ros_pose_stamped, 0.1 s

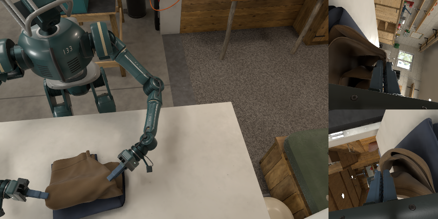R 638 -129 139, 37 89 -24, -11 -22 -97, 4. L 636 121 130, 46 -87 -19, 9 -17 98, 4. Base. Camera 1024 226 1086, -55 17 -82, 29 96 0
right_pose: {position: {x: 0.6379, y: -0.1285, z: 0.1394}, orientation: {x: -0.772, y: 0.160, z: -0.118, w: 0.603}}
right_gripper: {position: 0.0036}
left_pose: {position: {x: 0.6361, y: 0.1210, z: 0.1298}, orientation: {x: 0.748, y: 0.185, z: 0.153, w: 0.619}}
left_gripper: {position: 0.0038}
base: {forward: 0.0000, left: 0.0000, turn_left: 0.000}

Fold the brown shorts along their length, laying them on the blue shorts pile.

right_pose: {position: {x: 0.6484, y: -0.1285, z: 0.1274}, orientation: {x: -0.772, y: 0.160, z: -0.119, w: 0.603}}
right_gripper: {position: 0.0000}
left_pose: {position: {x: 0.6456, y: 0.1213, z: 0.1178}, orientation: {x: 0.748, y: 0.185, z: 0.154, w: 0.619}}
left_gripper: {position: 0.0000}
base: {forward: 0.0000, left: 0.0001, turn_left: 0.000}
